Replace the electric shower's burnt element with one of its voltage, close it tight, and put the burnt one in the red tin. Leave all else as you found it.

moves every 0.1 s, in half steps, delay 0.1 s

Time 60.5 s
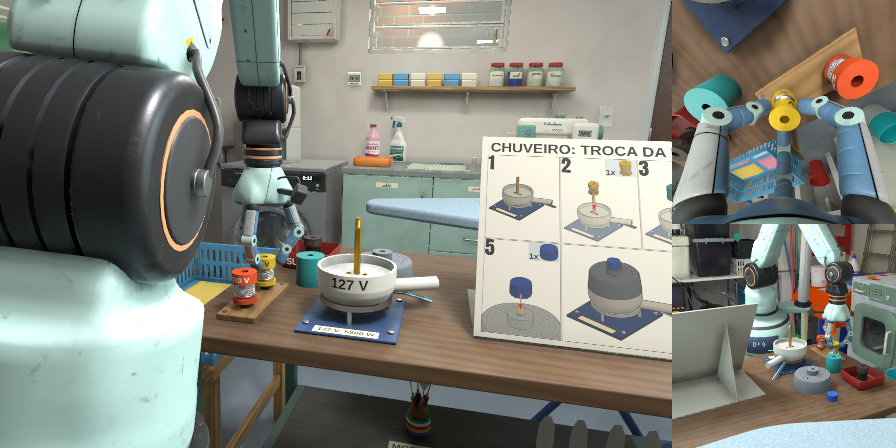C513 R473555435500600500403500476034t500475646i523513646m479512647e476431373

R500484500t500513494i483491492m517490491
R501468498t500527486i467482478m532481477
R509444496t500536476i458476464m541476462
R519426490t500534477i460477465m540477464
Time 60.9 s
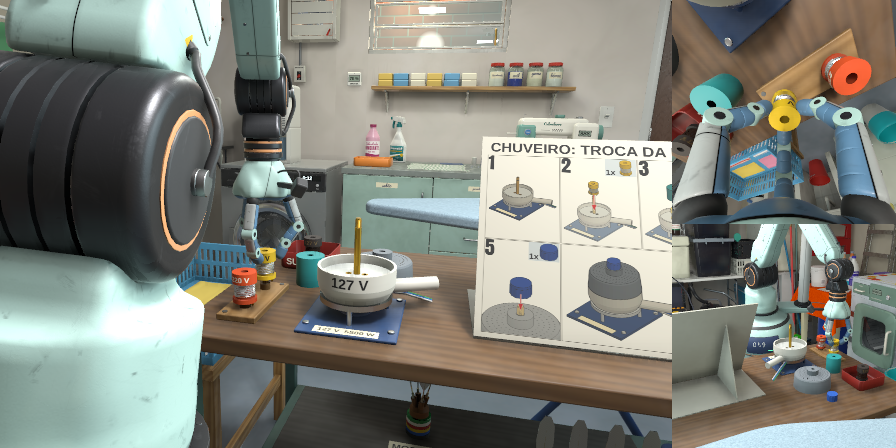C513 R473550435500600500403500476029t500478646i520511645m482511645e476428369

R538418480t500533478i460477466
R555422471t500532479m538476465
R567426466t500532480
R573436462
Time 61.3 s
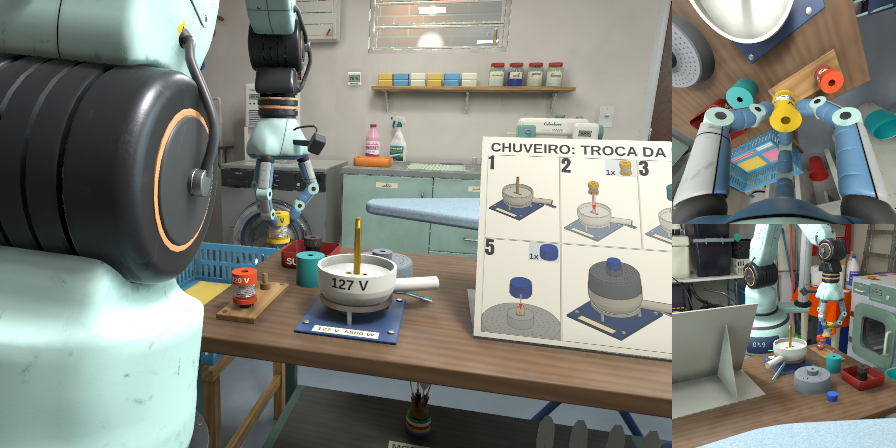C513 R482533430500600500403500476028t500479644i521511645m483512645e478421356

R578442461
R579450459
R579462459
R572476464498502499500
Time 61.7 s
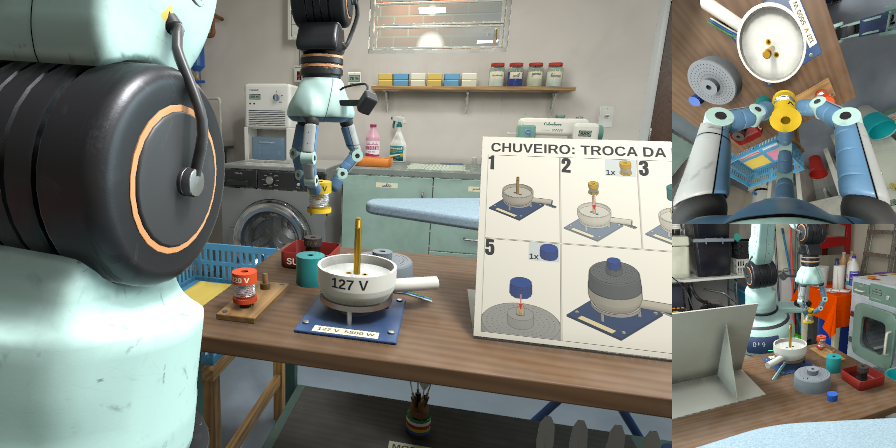C513 R500520422499600500403500476028t500479644i521511645m483512645e479418346

R551498473
R528516486m538474466
R512514495i459478465
R503506499501500498500
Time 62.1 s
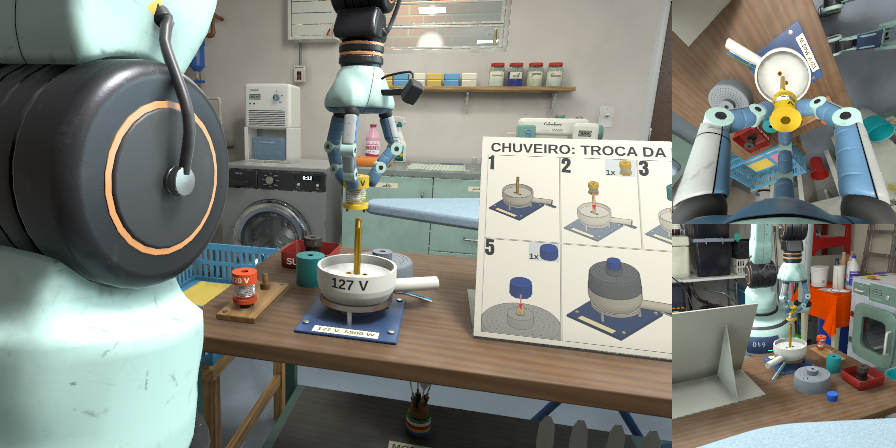C513 R509521417499600500403499477028t500479645i521511645m482512645e480418345

hold
hold
R500504500500506500500
R502512501500510500500
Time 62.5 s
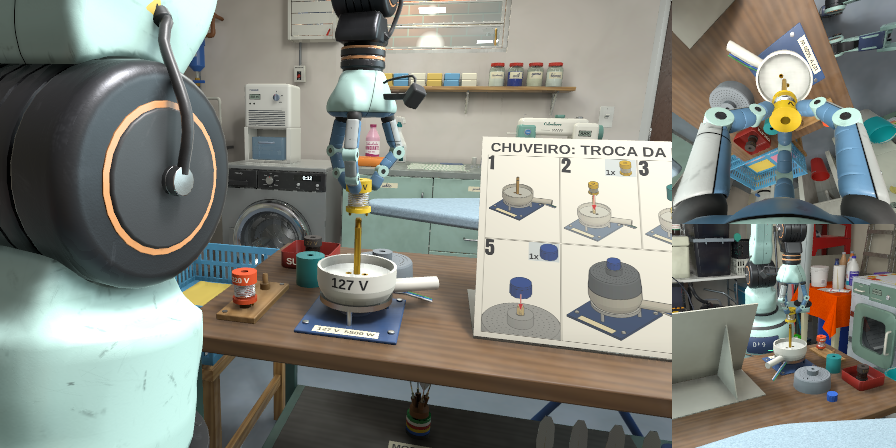C513 R509521417500600500403500478028t500479645i520512645m482512645e480418345

R502516501500508500500
R500520500500506500500
R500528500
R500538500
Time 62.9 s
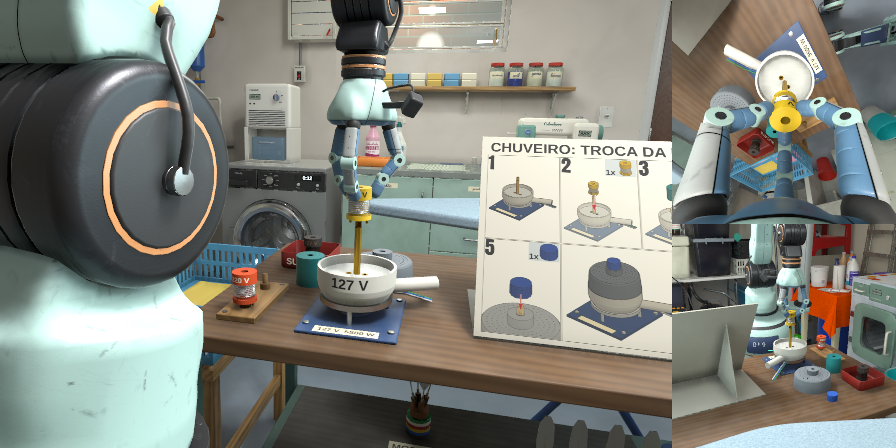C513 R510525417500600500401500483028t500479645i520512645m482512645e481419347

R500554500
R500562500
R500558500
R500548500
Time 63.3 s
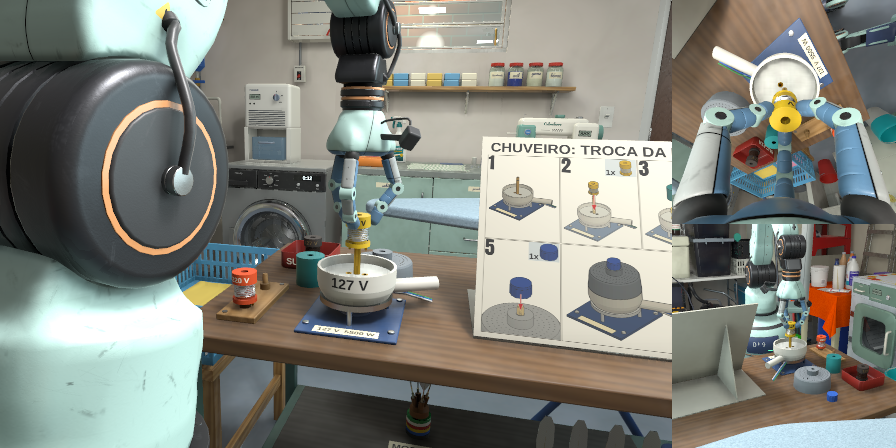C513 R510537417500600500401500483028t500479645i520512645m482512645e483422353

R500534500
R500524500
R500520500
R500520500
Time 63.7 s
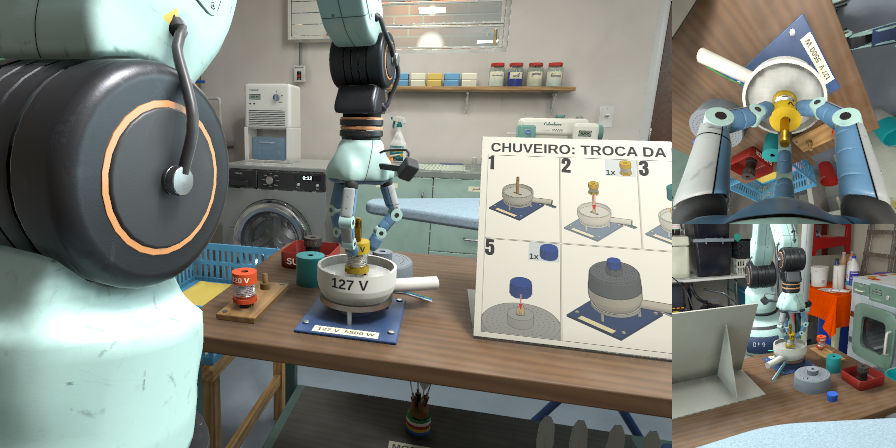C513 R510544417500600500401500483028t500479645i520512645m482512645e485423357

R500524500
R500530500t500532479i461477467m539476465
hold
hold
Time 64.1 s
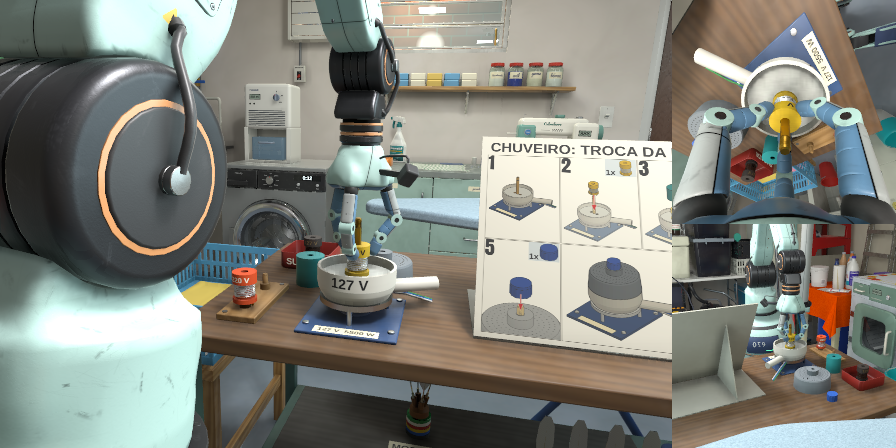C513 R510545417500600501401501484028t500479644i520512644m482511644e485423357

hold
R500518500
R500508500
R500500500
R500494500
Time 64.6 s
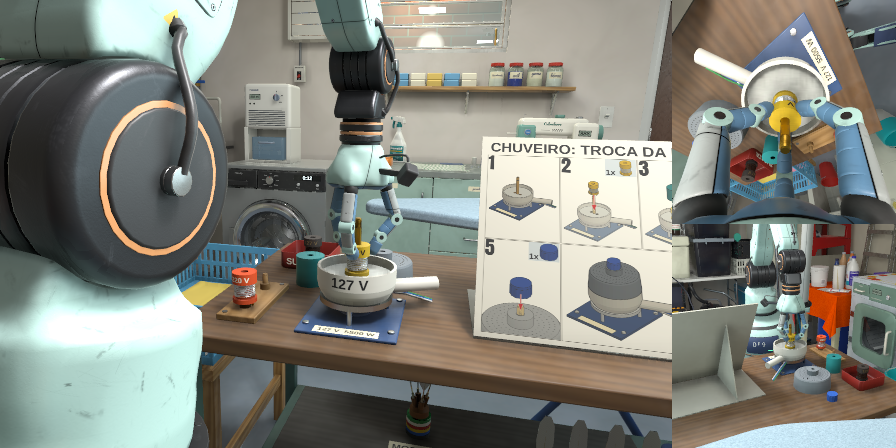C513 R510545417500600500401500484028t500479644i520511644m482511644e485423357

R500494500
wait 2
R500496500t500518491i477487487m523486486
R500498500t500501500i499500500m501500500
R500496500t500498500i501501500m498501500
R500492500t500496500i503502500m497502500
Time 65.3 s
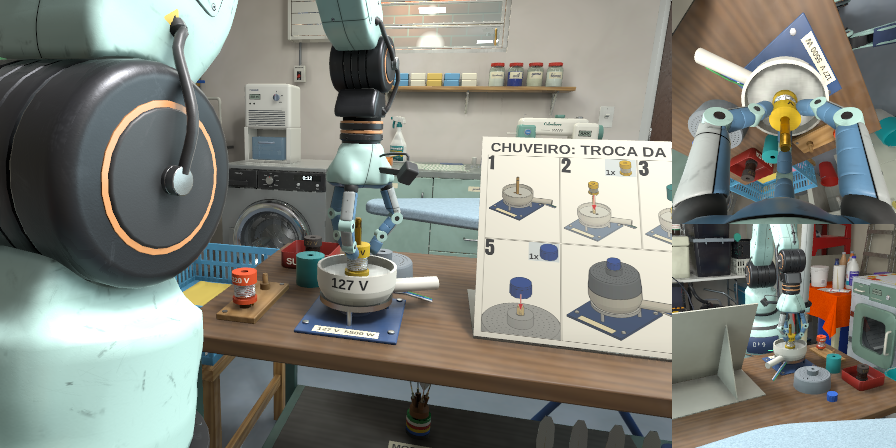C513 R510544417500600500401500484032t500477645i522513645m480513646e485423356

R500478500t500489500i509505500m489505500
R500460500t500479501i517510501m481510501
R498444499t500483501i514508501m484508501
R496440503t500490501i508505501
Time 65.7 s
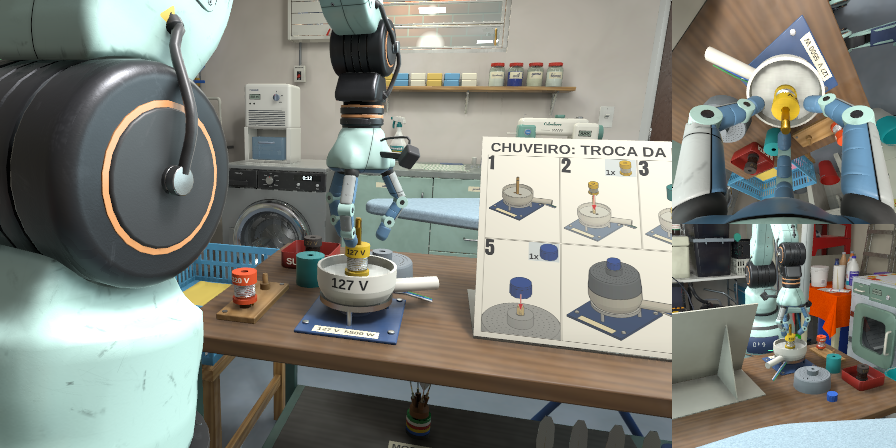C513 R510536417500600500401500483065t500459646i535520646m466520646e483421352

R489458519500498500500
R480488537
R468520558497496501500
R458540573
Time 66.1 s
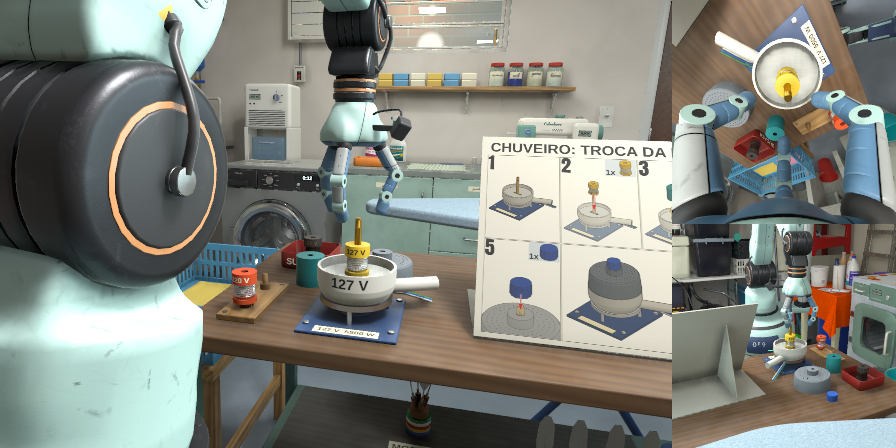C513 R505532424500600500402500482071t500457646i537522646m462522646e482422355

R456552581502496501500
R457556579502494501500
R457558574502494501500
R460554569502496501500
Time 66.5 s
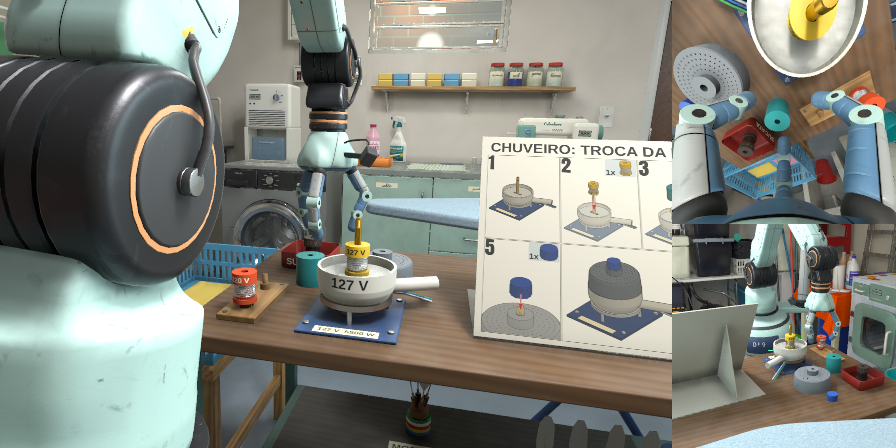C513 R495544441500600499402500478071t500457646i537522646m462522646e483431372

R468544553
R481528535503498499500
R490514518
hold
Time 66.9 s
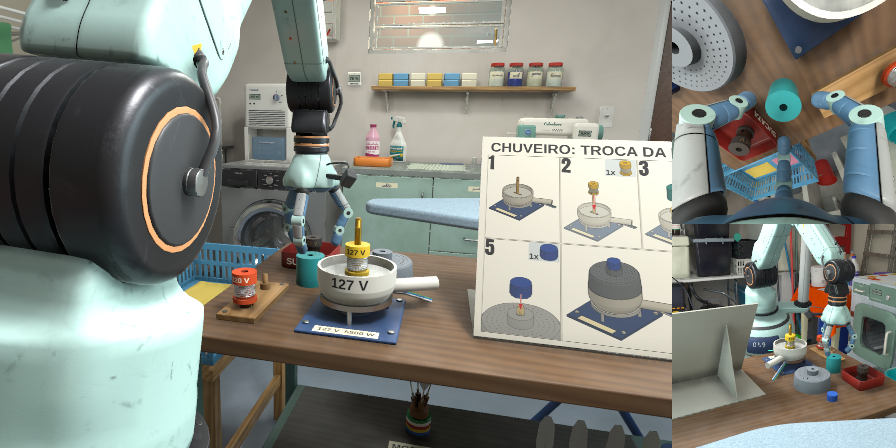C513 R490551450500600500403500476071t500457646i537522646m462522646e482437380

hold
hold
R500512500t500505500i496498500m504498500
R500526500
R500532500i496497500m504498500
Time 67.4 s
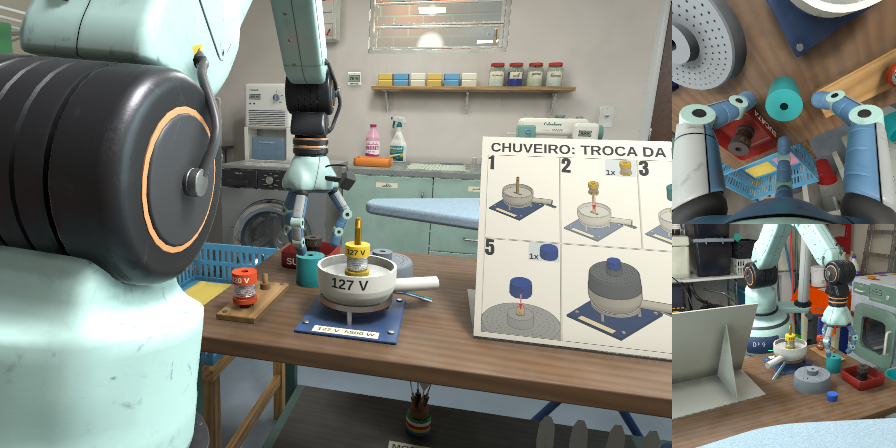C513 R490553450500600500403500476067t500459646i536521647m464521646e482438381

R500532500t500505500i496497500m504497500
R500524500t500505500i496497500m504497500
R500514500i496498500m504497500
R500506500t500505500i496498500m504498500
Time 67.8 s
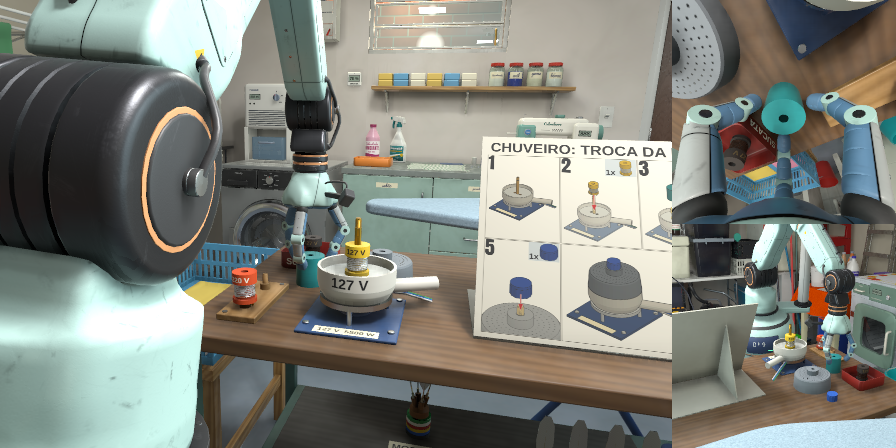C513 R490559450500600500403500476056t500465646i531518647m468518646e482440384

Rt500504500i496498500m504498500
Rt500504500i496498500m504498500
Rt500505500i496498500m504498500
R500498500t500499500i501500500m504498500
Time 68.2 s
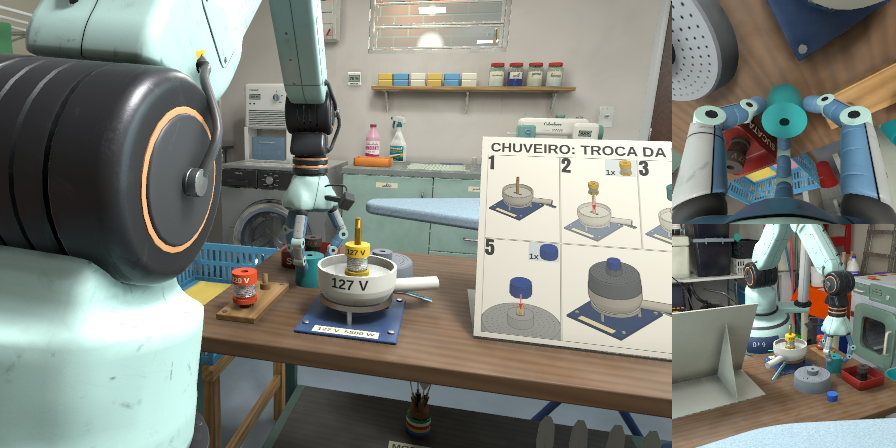C513 R490560450500600500403500476048t500469647i528516647m472516646e482440384

R500494500t500501500i499499500m501500500
R501482498t500505498i493495497m506497498
R503466495t500510497i487493495m510494496
R511446481t500512496i484491494m513492495
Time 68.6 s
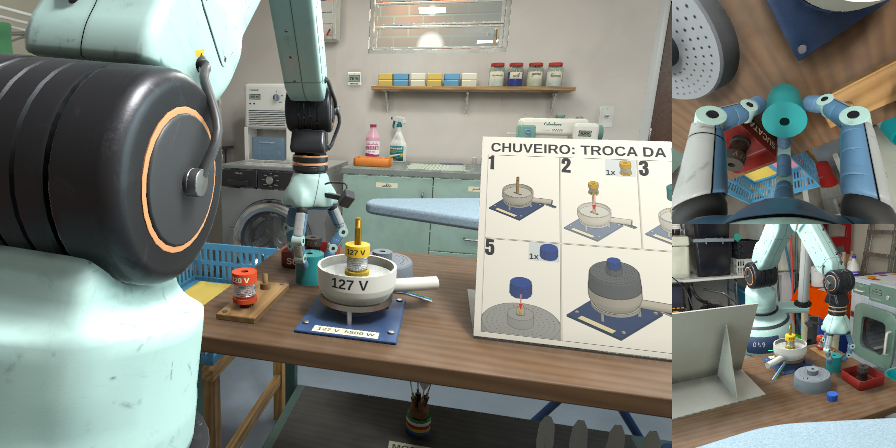C513 R490557450500600500403500476046t500469646i527516647m474515646e482438381

R519428465m513492495
R525420454i486491495
R529418447
R531422444497500501500i487491495
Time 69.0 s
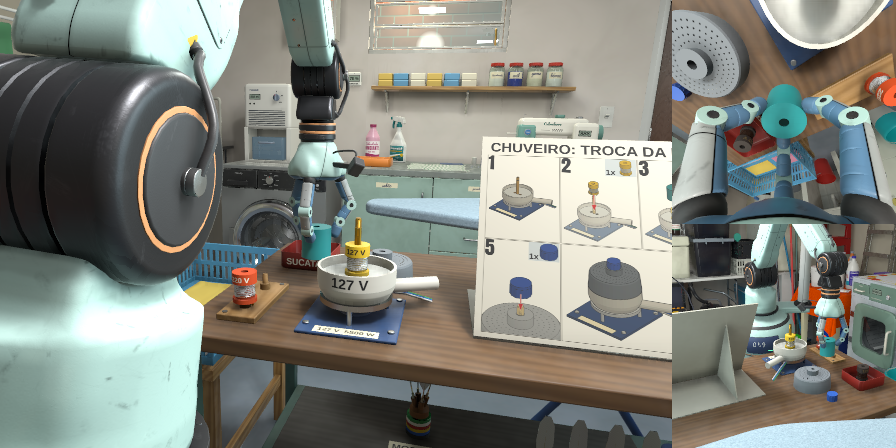C513 R495541442500600501403500476044t500470646i526516646m474514646e482428368

R532424442
R535428440
R535432437
R534442439
